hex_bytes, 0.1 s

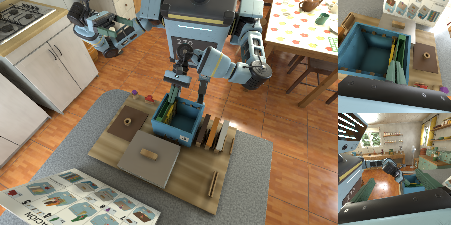R -194 364 641, 92 7 -39, -38 -16 -91, 110. L -2 592 454, -29 72 -63, -91 0 41, 2. Base. Camera 743, -2 84 55, 100 2 0

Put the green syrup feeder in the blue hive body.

8008008008008008000007F0803816800800800FFF800800800
